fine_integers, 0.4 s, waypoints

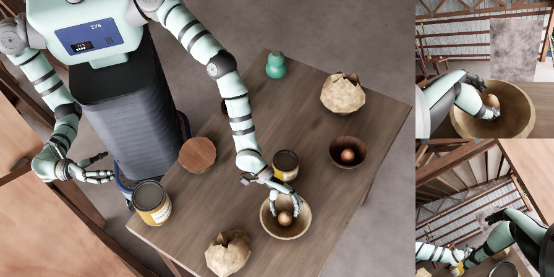R 530 5 280, -19 97 -11, 92 22 33, 81, tips 13 -10 103, 18 89 104, 3 90 105. L 701 476 58, 72 -10 -68, -31 -93 -19, 49, tips 12 -8 105, 18 -70 106, 3 -71 105. Camera 1201 325 1318, -55 -2 -84, 17 97 -14
53016,473,27962,-9254,-16096,-12494,8060,1259,-1032,10331,1784,8896,10429,338,8961,10529,70132,47642,5781,-27793,5619,-12295,4924,1249,-844,10472,1798,-7004,10554,291,-7051,10540

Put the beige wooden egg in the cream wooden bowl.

52984,461,27969,-9247,-16098,-12507,8060,1258,-1031,10331,1784,8896,10429,337,8961,10529,68498,47814,13072,-27812,5641,-12287,7709,1247,806,10425,1800,-8677,10510,331,-8669,10544
